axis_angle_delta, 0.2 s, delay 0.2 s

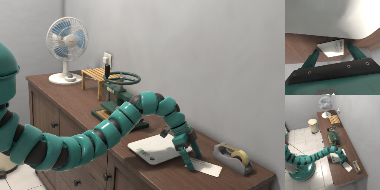R 771 -363 756, 25 -50 -83, 89 45 0, 93. Camera -41 -1012 1375, 59 73 -35, 79 -61 8

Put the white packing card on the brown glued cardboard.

position: 0.0 0.0 0.4; rotation: -0.69 0.61 0.38 0.1; gripper: 6.8
